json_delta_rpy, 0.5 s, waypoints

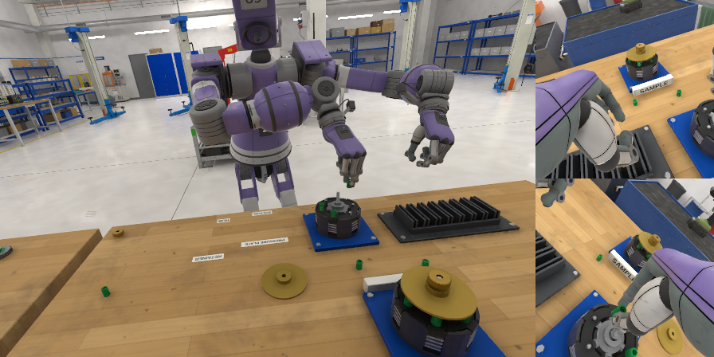R 513 98 148, 0 -1 -100, 100 8 0, 2, tips 16 33 124, 16 57 126, 7 45 63, -10 43 56. L 538 260 167, -7 -37 -93, -98 18 0, 7, tips 18 -31 106, 18 -63 108, 6 -43 74, -10 -40 66. Base. Camera 1045 -217 440, -89 18 -41, 24 97 -9

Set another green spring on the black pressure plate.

{"right": {"position": {"x": 0.1, "y": 13.1, "z": -41.6}, "rotation": {"roll": 0.1, "pitch": -0.2, "yaw": 0.1}, "grip": 0.00, "thumb": {"thumb_x": 0.9, "thumb_y": 7.9, "thumb_z": -2.2}, "index": {"index_x": 1.0, "index_y": -8.9, "index_z": -3.5}, "ring": {"ring_x": 0.0, "ring_y": -0.4, "ring_z": 0.0}}, "left": {"position": {"x": 0.1, "y": -0.3, "z": -0.5}, "thumb": {"thumb_x": -0.1, "thumb_y": -0.1, "thumb_z": 0.9}, "index": {"index_x": 0.0, "index_y": 0.3, "index_z": -0.1}, "middle": {"middle_x": -0.1, "middle_y": -0.7, "middle_z": -0.5}, "ring": {"ring_x": 0.0, "ring_y": -0.3, "ring_z": -0.7}}}
